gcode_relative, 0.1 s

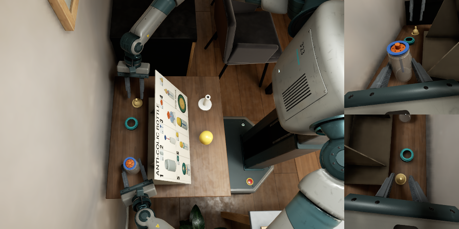R 631 -138 90, 3 41 -91, 100 -8 0, 47. L 636 175 56, 30 -82 -50, -94 -34 0, 61. Base. Camera 501 320 1068, -4 -35 -94, -100 1 4

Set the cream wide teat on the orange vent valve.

T2 G91 G1 X0.0 Y0.0 Z0.0 A0.0 B0.0 C0.0 S54.5
